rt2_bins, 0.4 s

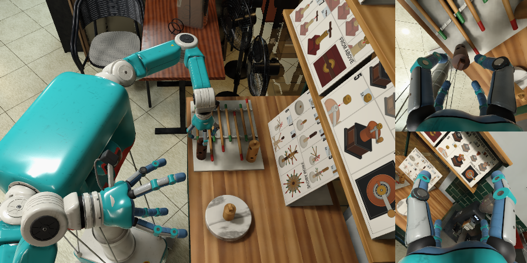R 422 -204 1489, 78 58 -24, 58 -81 -8, 126, tips 0 -73 123, 72 0 123, 0 72 123, -72 0 123. L 344 308 1004, 1 1 -100, 89 46 1, 67, tips 0 40 123, 40 0 123, 0 -40 123, -40 0 123. Base. Camera 543 -461 2054, -17 59 -79, 95 31 2

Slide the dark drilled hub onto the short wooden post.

0 128 128 128 128 128 128 0 128 128 128 128 128 128 128 128 128 128 128 128 128 128 96 128 131 128 156 128 123 128 121 128 127 128 135 127 135 128 127 128 128 128
